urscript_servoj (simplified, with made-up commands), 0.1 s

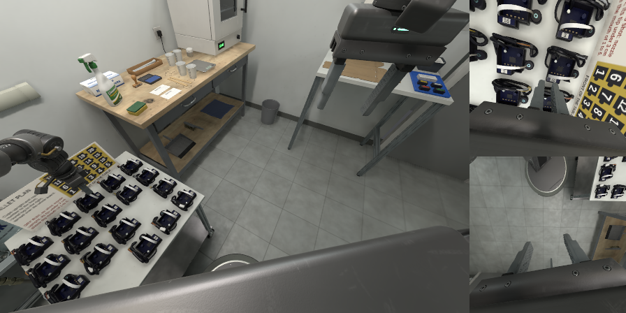R joints 163 35 -114 126 -73 59 -158, 331 -238 1309, 0 0 -100, 42 91 0, 62. L joints 84 43 -126 46 -61 21 60, 549 583 822, -7 6 -100, 64 77 0, 14. Torso joints 774. Base. Head -9 51. Camera 126 -12 1463, 62 -10 -78, -17 -99 0
right: servoj([2.8444, 0.6076, -1.9968, 2.1976, -1.2654, 1.0299, -2.7548])
right: rq_move(112)
left: servoj([1.4653, 0.7545, -2.2015, 0.8094, -1.0569, 0.3579, 1.0515])
left: rq_move(222)
set_torso([0.774])
set_base([0.000, 0.000, 0.0000])
set_head([-0.1658, 0.8949])

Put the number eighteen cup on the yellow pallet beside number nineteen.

right: servoj([2.8452, 0.6081, -1.9963, 2.1987, -1.2653, 1.0310, -2.7539])
left: servoj([1.4357, 0.7382, -2.1985, 0.7687, -1.0348, 0.3661, 1.0550])
set_base([0.000, 0.000, -0.0002])
set_head([-0.1676, 0.8944])
